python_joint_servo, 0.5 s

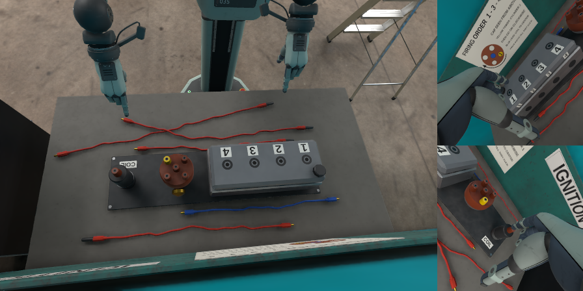R joints 153 -5 -38 101 -38 -25 -8, 512 -332 280, -14 -5 -99, 98 10 -14, 61, tips 13 -11 103, 13 89 104, 5 37 62, -9 34 56. L joints 155 20 54 117 56 -13 2, 468 94 312, 0 0 -100, -100 0 0, 61, tips 13 11 103, 13 -89 104, 5 -37 62, -9 -34 55. Torso joints 713. Base. Camera 880 -147 829, -37 9 -92, 6 100 7
right.servo_j([2.662, -0.082, -0.666, 1.768, -0.671, -0.430, -0.148])
right.gripper.move(0.061)
right.move_thumb(0.013, -0.011, 0.103)
right.move_index(0.013, 0.089, 0.104)
right.move_middle(0.005, 0.037, 0.062)
right.move_ring(-0.009, 0.034, 0.056)
left.servo_j([2.706, 0.357, 0.948, 2.036, 0.986, -0.224, 0.030])
left.gripper.move(0.061)
left.move_thumb(0.013, 0.011, 0.103)
left.move_index(0.013, -0.089, 0.104)
left.move_middle(0.005, -0.037, 0.062)
left.move_ring(-0.009, -0.034, 0.055)
torso.move(0.713)
base.move(0.000, 0.000, 0.000)

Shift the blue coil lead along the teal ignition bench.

right.servo_j([2.517, 0.107, -0.180, 1.626, -0.192, -0.456, -0.289])
right.move_thumb(0.013, -0.010, 0.103)
right.move_index(0.014, 0.089, 0.104)
right.move_middle(0.005, 0.036, 0.063)
left.servo_j([2.707, 0.357, 0.949, 2.039, 0.987, -0.223, 0.032])
left.move_thumb(0.013, 0.010, 0.103)
left.move_index(0.014, -0.089, 0.104)
left.move_middle(0.005, -0.036, 0.063)
